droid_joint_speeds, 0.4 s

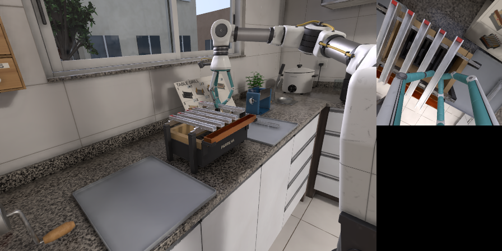R joints 113 38 -98 82 -73 95 -54, 571 -133 195, 0 5 -100, 14 -99 -5, 13, tips 0 -19 199, 5 8 196, -5 8 197. Torso joints 339. Base. Camera -21 456 421, 77 -54 -35, -59 -80 -7

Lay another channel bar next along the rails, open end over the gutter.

[-0.05, 0.01, -0.02, 0.03, -0.03, -0.04, 0.03, 1.00, 0.000, 0.000, 0.000, 0.000, 0.000, 0.000, 0.000, 0.000, 0.000, 0.000, 0.000, 0.000, 0.000]
